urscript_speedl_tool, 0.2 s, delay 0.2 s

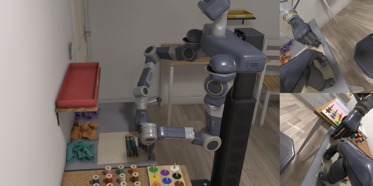R 32 927 1354, 0 100 0, 9 0 -100, 42, tips 15 17 124, 24 74 125, 7 75 125, -10 40 66, -21 39 59. L 49 927 1180, 0 100 0, 9 0 -100, 41, tips 15 -18 124, 24 -75 125, 6 -74 125, -10 -40 66, -21 -39 59. Base. Camera 942, 0 44 90, 100 0 0

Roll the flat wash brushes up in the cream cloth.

speedl(in_tool([0.001, 0.008, 0.000, 0.00, 0.00, 0.00]), a=5) # right
rq_move(241) # right
set_thumb([0.001, 0.015, -0.008]) # right
set_index([0.001, -0.024, -0.003]) # right
set_middle([0.004, -0.021, -0.005]) # right
set_ring([0.000, 0.000, -0.012]) # right
set_little([0.004, 0.005, -0.006]) # right
speedl(in_tool([-0.004, -0.006, 0.000, 0.00, 0.00, 0.00]), a=5) # left
rq_move(240) # left
set_thumb([0.004, -0.052, -0.016]) # left
set_index([-0.001, 0.033, -0.006]) # left
set_middle([0.000, 0.035, -0.011]) # left
set_ring([0.000, 0.000, 0.000]) # left
set_little([0.005, 0.000, -0.005]) # left
set_base([0.000, 0.000, 0.00])
